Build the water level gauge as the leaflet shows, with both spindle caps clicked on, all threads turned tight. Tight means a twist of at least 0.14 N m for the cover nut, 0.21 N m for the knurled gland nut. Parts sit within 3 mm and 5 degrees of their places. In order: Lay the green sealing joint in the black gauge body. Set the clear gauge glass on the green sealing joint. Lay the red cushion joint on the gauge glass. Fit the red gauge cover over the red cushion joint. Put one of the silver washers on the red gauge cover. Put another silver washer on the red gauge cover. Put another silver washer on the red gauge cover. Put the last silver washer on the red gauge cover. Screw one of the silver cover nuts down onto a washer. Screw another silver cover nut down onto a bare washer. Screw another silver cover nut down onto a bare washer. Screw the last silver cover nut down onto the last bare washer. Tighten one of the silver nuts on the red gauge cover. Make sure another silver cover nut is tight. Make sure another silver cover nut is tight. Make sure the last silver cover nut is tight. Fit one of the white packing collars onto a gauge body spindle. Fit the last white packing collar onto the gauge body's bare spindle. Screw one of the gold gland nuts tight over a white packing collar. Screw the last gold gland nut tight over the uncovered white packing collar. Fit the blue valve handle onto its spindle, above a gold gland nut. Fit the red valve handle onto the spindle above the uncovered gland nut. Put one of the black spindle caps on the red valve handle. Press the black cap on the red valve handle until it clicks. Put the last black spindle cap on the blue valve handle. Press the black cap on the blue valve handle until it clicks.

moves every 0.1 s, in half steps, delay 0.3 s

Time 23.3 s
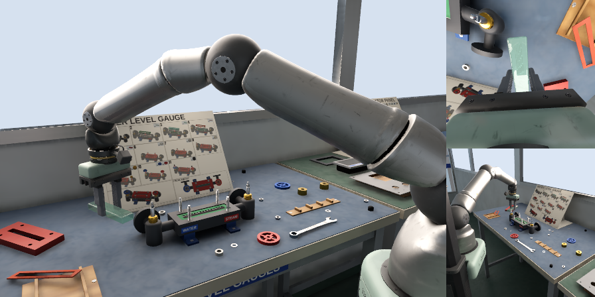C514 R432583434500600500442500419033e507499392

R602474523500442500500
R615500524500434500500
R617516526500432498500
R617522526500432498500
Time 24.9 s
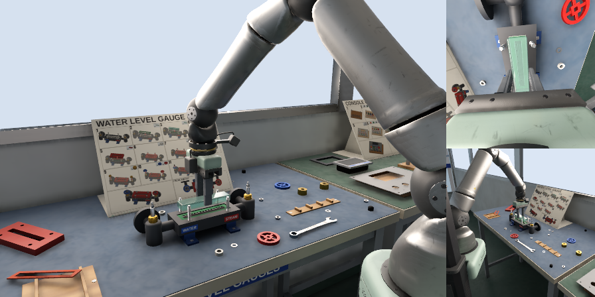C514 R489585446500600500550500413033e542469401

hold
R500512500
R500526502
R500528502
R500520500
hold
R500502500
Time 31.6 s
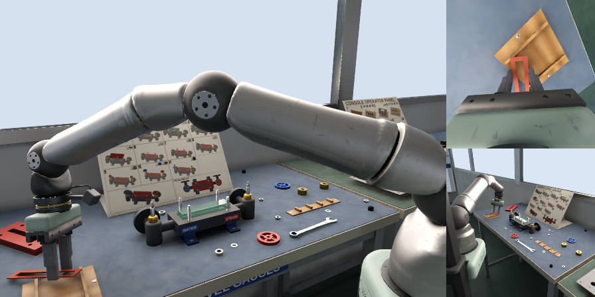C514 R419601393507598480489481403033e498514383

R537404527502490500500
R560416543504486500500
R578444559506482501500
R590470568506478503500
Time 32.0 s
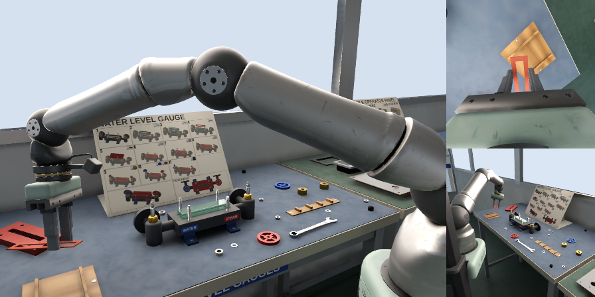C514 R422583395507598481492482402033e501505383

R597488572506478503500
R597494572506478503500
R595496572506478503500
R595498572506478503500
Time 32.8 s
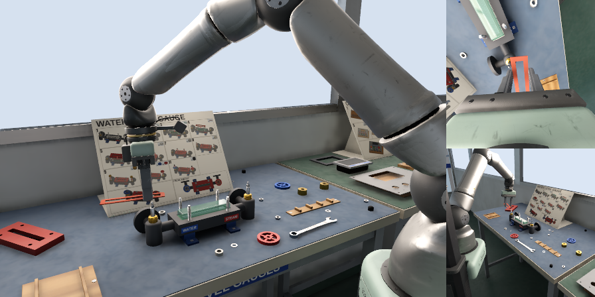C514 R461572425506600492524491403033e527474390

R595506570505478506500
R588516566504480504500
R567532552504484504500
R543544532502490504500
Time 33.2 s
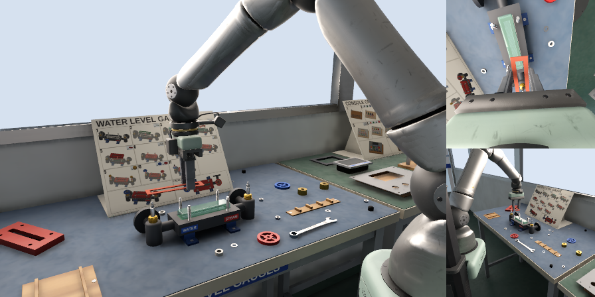C514 R482572440502600498540497409033e540466394

R522546516
R507538505500498500500
R500522500
hold
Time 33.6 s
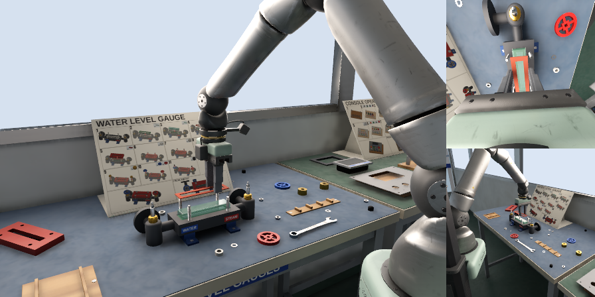C514 R496579450500600500550500413033e547465399

hold
hold
hold
hold
hold
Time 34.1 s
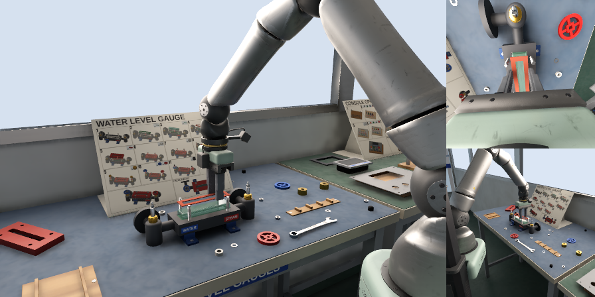C514 R496583451500600500550500413033e546467402

R498512500
R498524500500502500500
R498526500
R500518498500500500511
R500510498
R500504500
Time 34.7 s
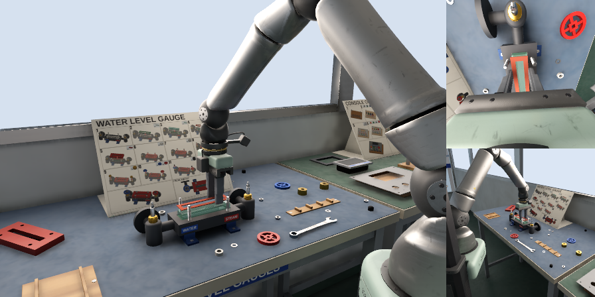C514 R496587451500600500549500413033e544468403

hold
hold
hold
R498478500
R494454499500502502504
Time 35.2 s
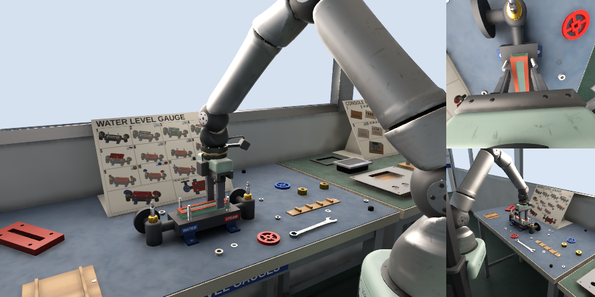C514 R496589450500600500550500413044e543469403

R475436492498508502500
R451432486498514504507
R420448477497520506500
R397468471497526508507
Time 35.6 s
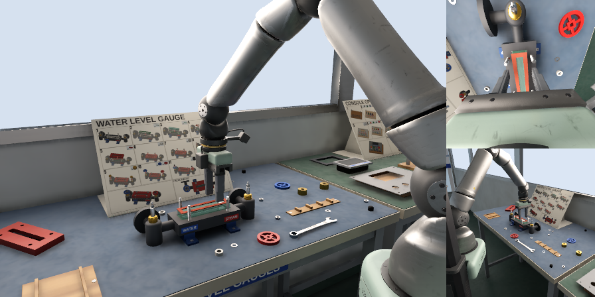C514 R495582450499600500548500412048e545467402

R385492470497530510500
R383504468497532512508
R385508468497532512500
R385508470497530512507
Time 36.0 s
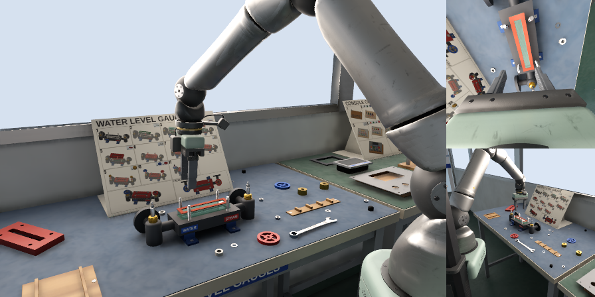C514 R475572445494600498533500405062e542467398

R385510470499530512500
R385510470499530512508
R383508470501530514500
R383508472501532514507
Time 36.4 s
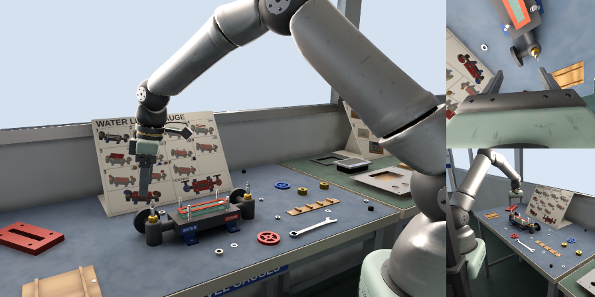C514 R450574438485599499509500400077e529475396

R385510472501532512500
R385510472503530512507
R387512474505530512500
R396516477505528512503
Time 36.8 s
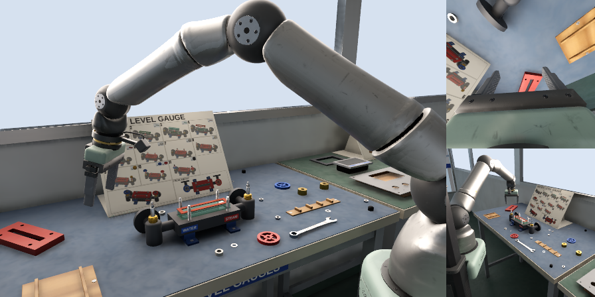C514 R424575431476597503485500401092e516486392

R420522483503522510500
R447526489503514506500
R474530496502506504500
R492532499
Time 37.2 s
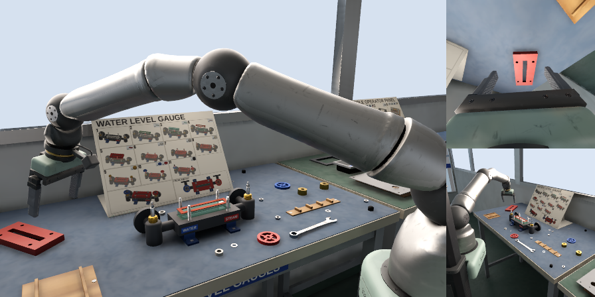C514 R400579426470595512464500407102e502505386

R500518500
R500506500
hold
hold
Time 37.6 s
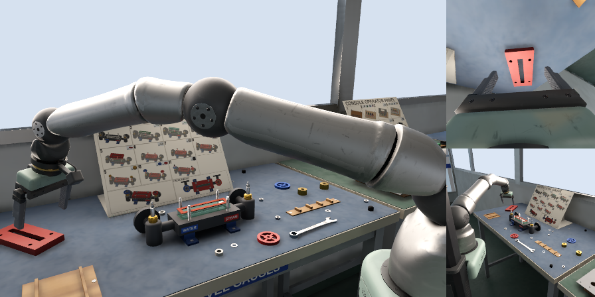C514 R395585424469594514459500409102e497517385

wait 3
R498522502
R496546502
R496566504
R496568502500502500500
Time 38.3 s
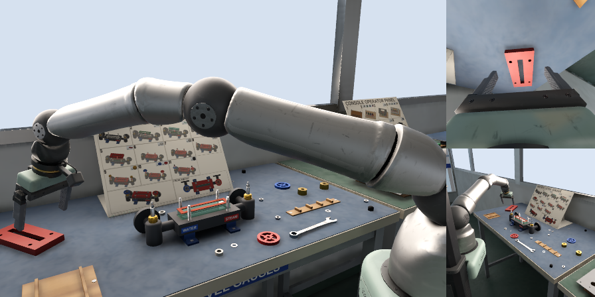C514 R395585424469594514459500409102e497517385

R498556502
R498534500
R502514500
R500506500
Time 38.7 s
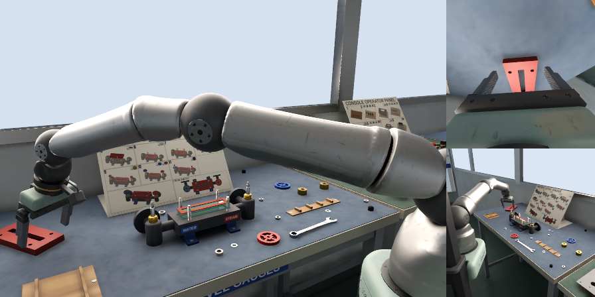C514 R394598425469594514459500409102e496524386

hold
R500500500500500500466
hold
hold
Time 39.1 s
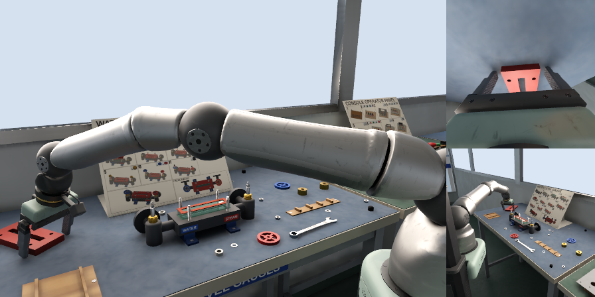C514 R394603425469594514459500409102e495527386

hold
hold
hold
R516498499500502500500
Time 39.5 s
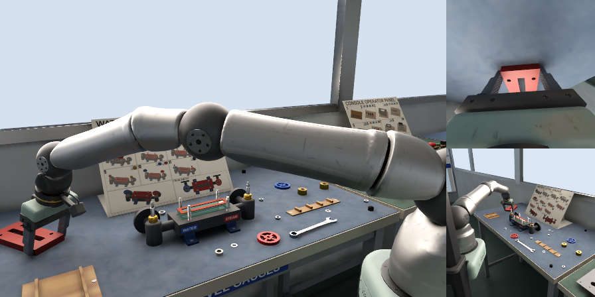C514 R394603425469594514459500409078e495527386

R532498495500504500500
R540496494500506498500
R538496495500506498500
R540496496500506500500
R546494496500508500500e516444478
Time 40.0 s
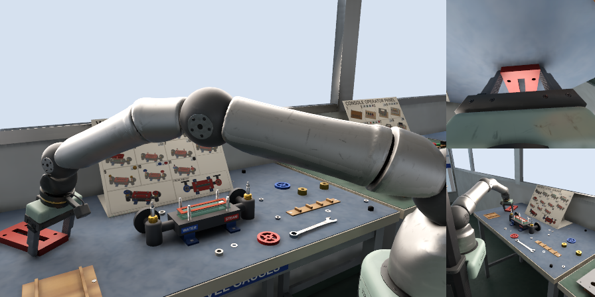C514 R398603424469594515457500410078e496521385

R548494494500508500500
R546494494500506500500
R540494496500506500500
R538494497500508500500
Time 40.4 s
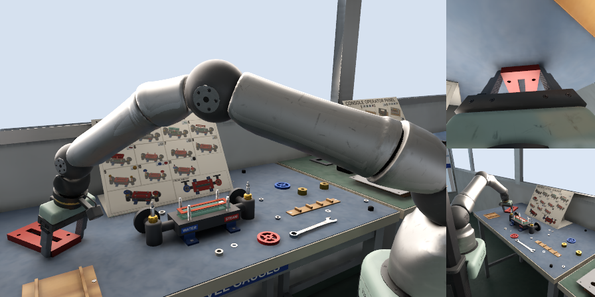C514 R407603423470594516453500412078e499510382

R542496494500508500500
R550496494500508500500
R544496494500506500500
R534496495500506500500
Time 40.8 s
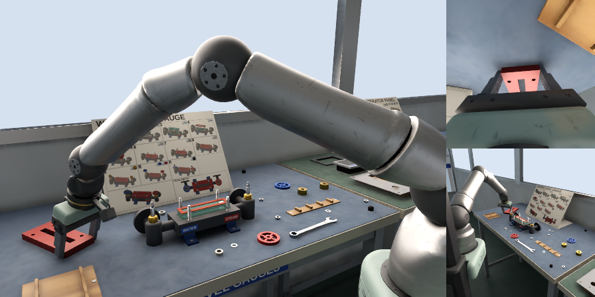C514 R415603422471594517450500414078e502501379

R538496495500508500500
R552496493500508500500
R552498493500508500500
R544498496500508500518
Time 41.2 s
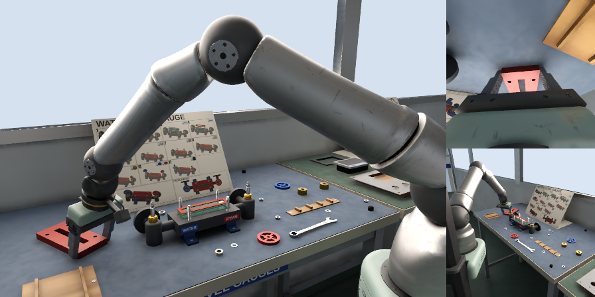C514 R424603421471594518446500416078e505494378

R528498495
hold
hold
hold
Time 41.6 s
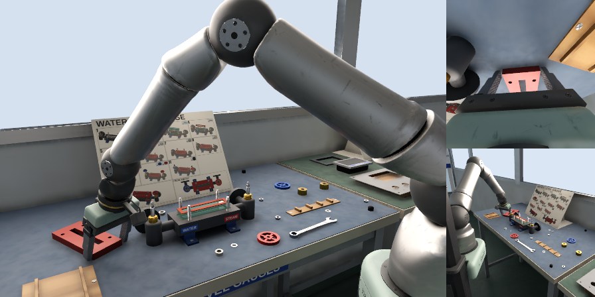C514 R434602420472594520442500418096e509488376

hold
R485498507497498494500
R467496515493498487503
R456498522486498481500
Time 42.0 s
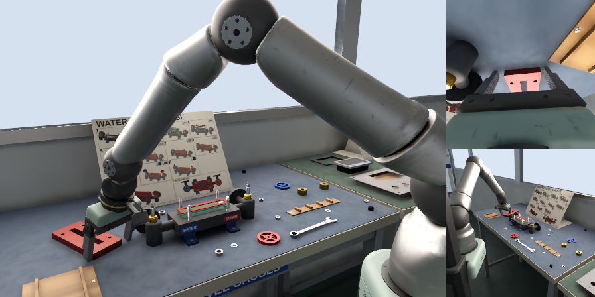C514 R434602419472594520442500419096e510487375

R452502528484498477500
R455506532484500475500
R456508528484500477500
R464506523486500483500
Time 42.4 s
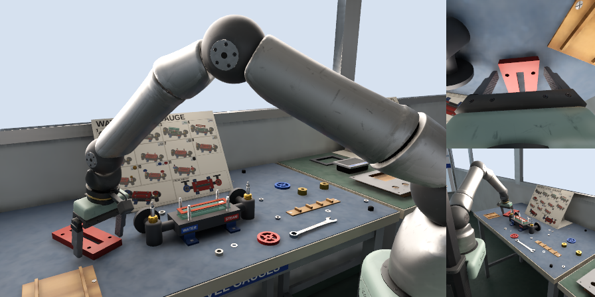C514 R426601423482598512443500418099e506494379

R472506521491500489500
R483502512495500492500
hold
hold
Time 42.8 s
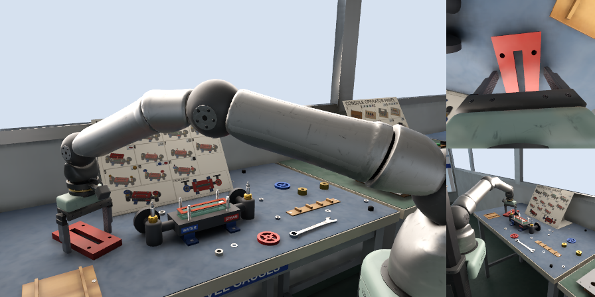C514 R418603429498600502443500418099e498518390

R498498500500500502469
hold
hold
hold
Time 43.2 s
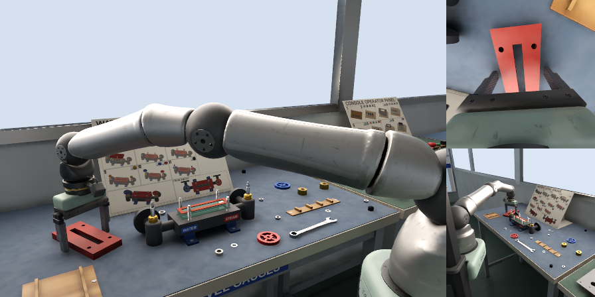C514 R417604430500600500443500418099e497528393

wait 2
R500478500
R500454500
R502418500500498500500
R506388501500496502500
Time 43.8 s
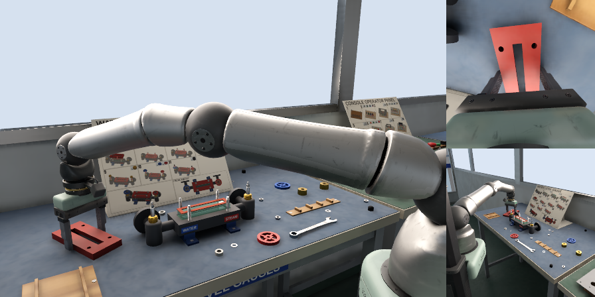C514 R417604430500600500443500418078e497527393

R525380506500490502500
R547388512500480500500
R574412517500468500500
R596440521500458500500
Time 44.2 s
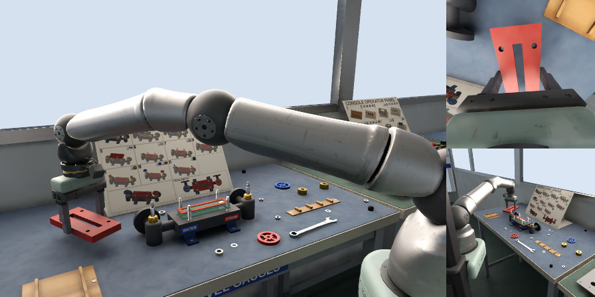C514 R417590430500600500444500417078e499520392

R611464524500452500500
R615478526500450500500
R615486526500450500500
R615488526500450498500
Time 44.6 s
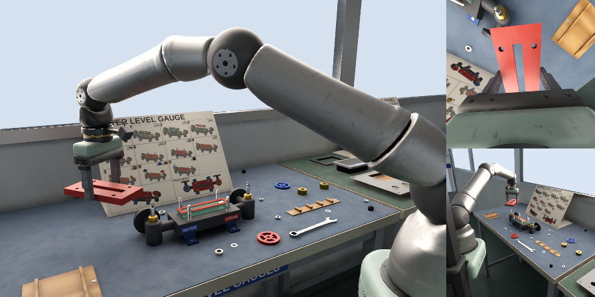C514 R432572434500600500466500406078e510494391

R615488526500450498500
R613490526500450500500
R609492524500452500500
R598498521500458500500
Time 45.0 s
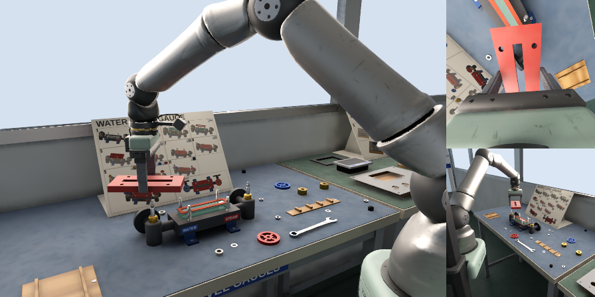C514 R458571439500600500505500400078e526475393

R576506517500468498500
R551512511500478498500
R525520506500488500500
R508522501
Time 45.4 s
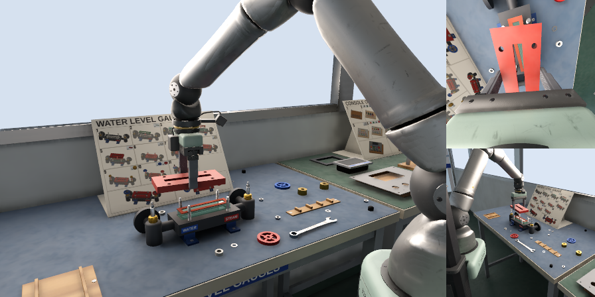C514 R482571445499600500541500409078e541466395

R500512498
hold
hold
hold
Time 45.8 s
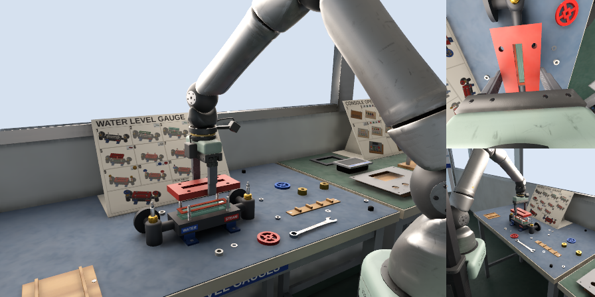C514 R489577446500600500550500414078e544465397

hold
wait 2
R500504502
R502514502
R502514500
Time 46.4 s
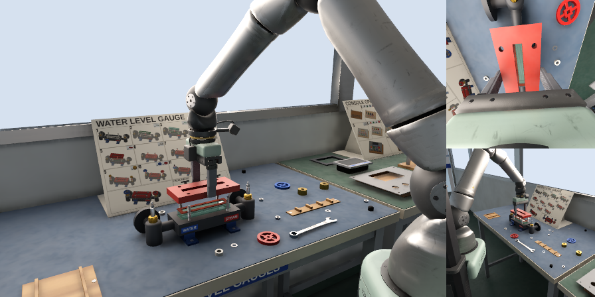C514 R489578446500600500550500413078e543466397

R500508498
R500502498
hold
hold
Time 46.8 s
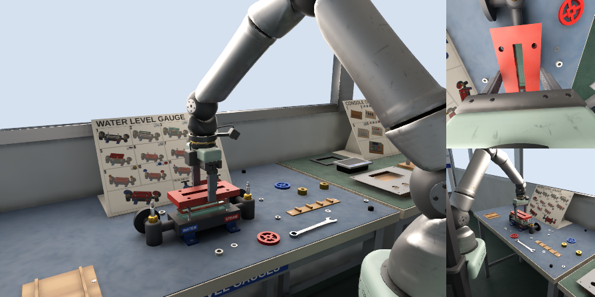C514 R489581447500600500550500413078e542467398

hold
R500506500
R500520500
R502522500
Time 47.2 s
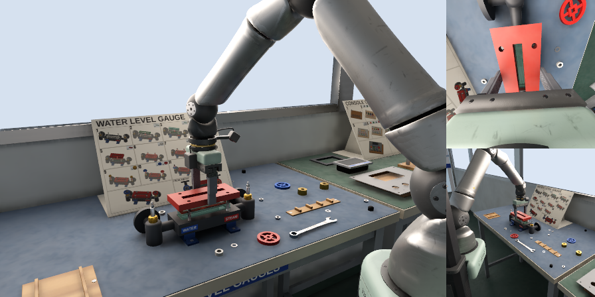C514 R489582446500600500550500413078e542468399

R502516500
hold
R500496500
hold
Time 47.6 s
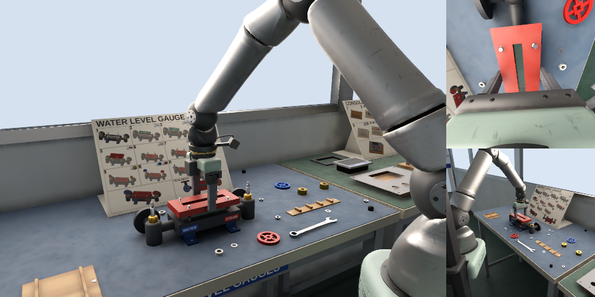C514 R489588446500600500550500413078e540469400

hold
R500502498500502500514
hold
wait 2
R502500500
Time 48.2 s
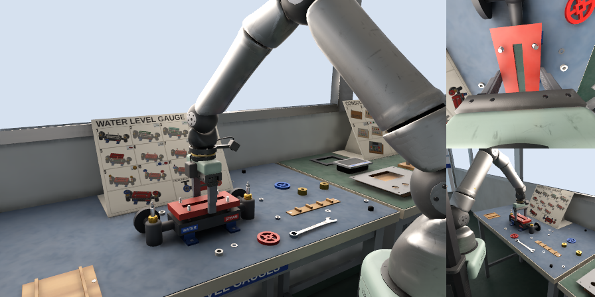C514 R489588446500600500550500413079e539470401

hold
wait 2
R504478496500500500497
R509456489500502500477
R529452467500508500500
